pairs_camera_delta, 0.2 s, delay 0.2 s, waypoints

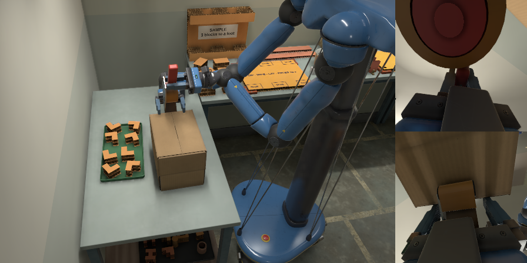R -111 -93 1372, 17 68 -72, 99 -9 15, 94. L -112 -190 1259, -98 12 -19, 19 89 -42, 26. Base. Camera 1048, 3 -75 -66

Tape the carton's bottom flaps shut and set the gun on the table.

R: position x=+0 y=+10 z=+7 rotation rx=+2.0 ry=-0.3 rz=+0.3 grip=+1 | L: position x=-2 y=-1 z=+0 rotation rx=-3.5 ry=+0.7 rz=-1.0 grip=-26 | base forward=+0 left=+0 turn_left=+0.0
